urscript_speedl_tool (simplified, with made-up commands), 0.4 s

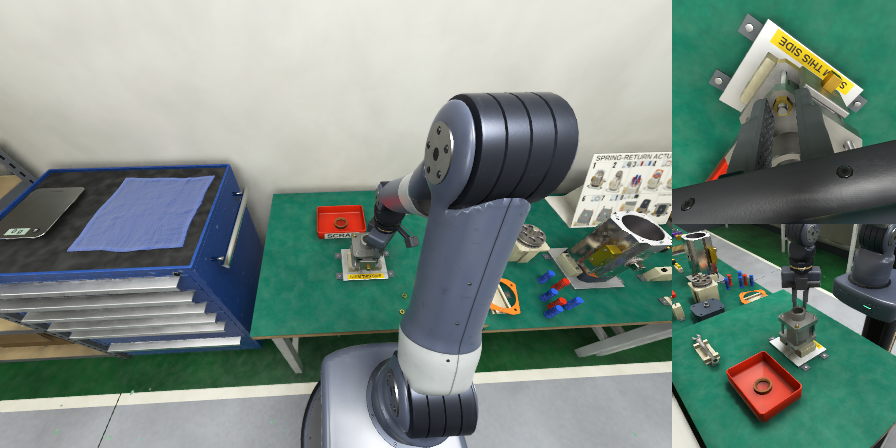R 131 615 413, 0 100 1, -58 1 -82, 20. Base. Head -3 50. Camera 753, 0 77 64, 100 0 0

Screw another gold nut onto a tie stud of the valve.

speedl(in_tool([0.062, 0.009, -0.072, 0.00, 0.00, -0.75]), a=5)
rq_move(210)
set_base([0.000, 0.000, 0.000])
set_head([0.00, 0.00])
